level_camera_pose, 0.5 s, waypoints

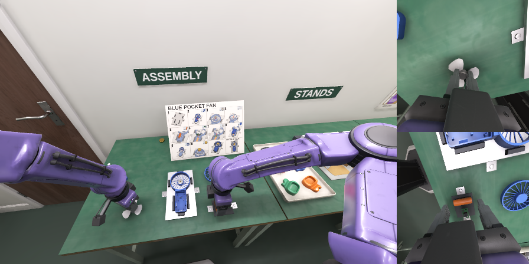R 75 541 217, 0 100 0, -11 0 99, 68. L -271 575 213, 0 100 0, 92 0 -39, 19. Base. Camera 596, 0 64 76, 100 0 0
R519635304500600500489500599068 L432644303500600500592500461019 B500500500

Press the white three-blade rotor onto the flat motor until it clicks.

R519636304500600500488500599068 L433639303500600500592500462000
